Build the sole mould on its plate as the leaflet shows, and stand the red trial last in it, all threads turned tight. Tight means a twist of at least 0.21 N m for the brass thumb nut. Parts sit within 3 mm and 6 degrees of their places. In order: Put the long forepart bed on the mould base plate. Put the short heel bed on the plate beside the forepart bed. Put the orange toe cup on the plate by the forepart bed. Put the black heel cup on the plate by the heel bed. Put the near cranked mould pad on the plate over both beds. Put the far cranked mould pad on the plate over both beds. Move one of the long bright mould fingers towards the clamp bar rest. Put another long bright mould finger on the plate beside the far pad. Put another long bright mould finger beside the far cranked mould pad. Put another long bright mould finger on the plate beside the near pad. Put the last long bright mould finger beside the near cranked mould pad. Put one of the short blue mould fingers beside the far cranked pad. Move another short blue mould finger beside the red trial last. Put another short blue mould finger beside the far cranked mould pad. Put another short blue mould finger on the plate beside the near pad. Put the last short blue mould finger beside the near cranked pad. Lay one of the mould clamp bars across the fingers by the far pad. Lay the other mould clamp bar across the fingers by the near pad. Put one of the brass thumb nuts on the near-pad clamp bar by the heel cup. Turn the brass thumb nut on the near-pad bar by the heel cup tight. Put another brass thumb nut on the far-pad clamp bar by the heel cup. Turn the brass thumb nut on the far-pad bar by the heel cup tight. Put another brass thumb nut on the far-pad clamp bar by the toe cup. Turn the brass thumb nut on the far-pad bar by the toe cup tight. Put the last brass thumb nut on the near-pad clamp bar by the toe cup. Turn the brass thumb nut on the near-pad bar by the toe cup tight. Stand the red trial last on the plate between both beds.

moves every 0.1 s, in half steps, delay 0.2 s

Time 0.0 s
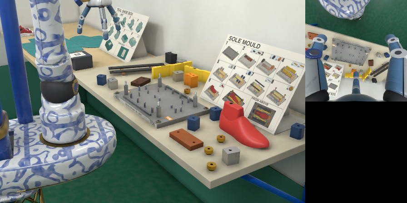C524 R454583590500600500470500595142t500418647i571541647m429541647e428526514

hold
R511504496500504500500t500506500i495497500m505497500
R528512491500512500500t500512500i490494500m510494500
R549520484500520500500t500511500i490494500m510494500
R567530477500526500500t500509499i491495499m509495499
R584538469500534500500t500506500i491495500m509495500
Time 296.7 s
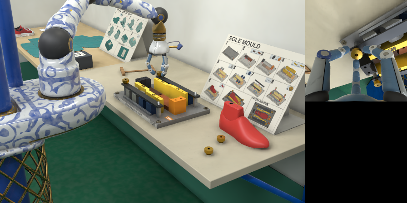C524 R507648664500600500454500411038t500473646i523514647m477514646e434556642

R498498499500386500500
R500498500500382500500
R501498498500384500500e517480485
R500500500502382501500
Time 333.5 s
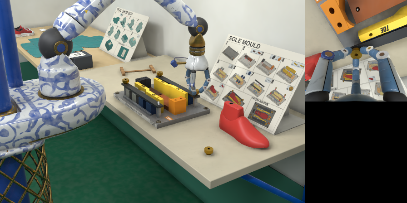C524 R541648606499600499558501582023t500480647i517509647m483509646e476537601

R502500504500618500500
R500498503500618500500
R500500503500616500500t500514493i485493492m516493492e487518536
R502500501500616500500
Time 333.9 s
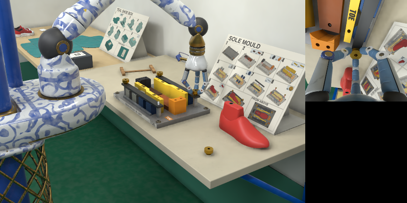C524 R541648607499600500600501506023t500480646i516509646m482509646e474540608

R500498503498616499500
R500500503498616499500
R500500500500616500500
R500498500500616500500t500511495m515489492e490524530
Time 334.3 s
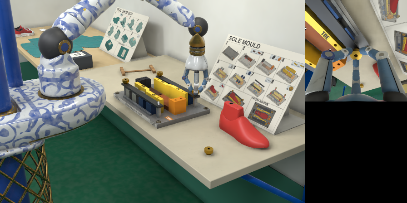C524 R541648607499600500567500426023t500482645i516509646m482511646e471545615

R499498502500616500500i484493492m516489491
R499500502498616499500
R499500502500618500500
R499498502500616500500i483494491m515488491e492528524
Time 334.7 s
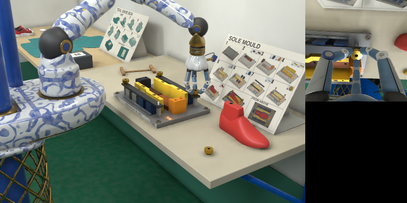C524 R542648607499600500484500401023t500482645i517509647m482512646e470550621

R499500502500608500500t500508497i486495494m511490494
R498500503500568500500t500503499i495498498m504497498
R498500503500522500500t500499500i500501500m499500500
Ri500501500m498501500
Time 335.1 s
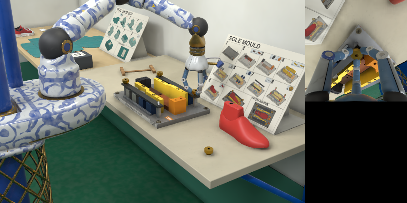C524 R542648606500600500417500444023t500482646i517510647m483512646e468555625

Rt500498499i500501499
Rt500498499i500501499m497501500
Rt500494500i504503499m495502500
Rt500494501i504504499
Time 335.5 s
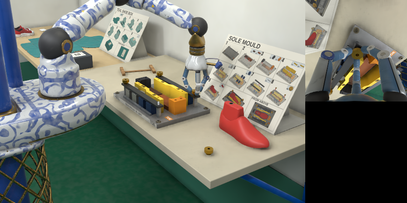C524 R542648607500600500415500448028t500480645i521511647m481513646e468555625

Rt500495501m497501500
Rt500497501i501502500
R500498500500492500500i500500501
R500498500500452500500
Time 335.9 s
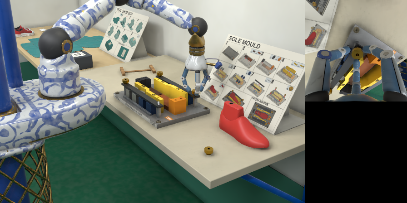C524 R541648607500600500415500448038t500474646i525514646m477514646e468555625

R500500500500410500500i499499500
R500500500500392500500e506478482
R501498498500388500500
R500498500500388500500
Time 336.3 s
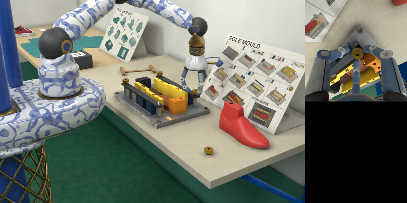C524 R542648607500600499447499415039t500473646i524514647m477514646e469551622

R498498499502388501500e507480478
R498498499502390501500
R500500500500388500500
R500500500500388500500
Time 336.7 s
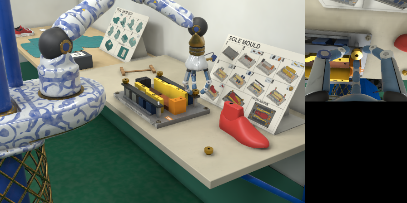C524 R541648607499600500529500404039t500473646i524514647m477514646e471546617

R501498498500388500500
R501498498502388501500
R500498500502388501500e508484473
R500498500500388500500
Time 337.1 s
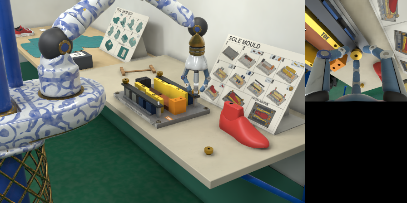C524 R542648607500600500592500460039t500473646i524514647m477514646e473542610

R500500500500388500500
R500500500502388501500
R500500500500388500500
R500498500500388500500
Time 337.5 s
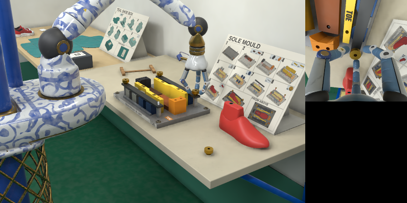C524 R542648607499600500590501543039t500473646i524514647m477514646e475538604

R500498500500388500500e509492472
R500500500502390501500
R498500499502390501500
R500498497500388500500
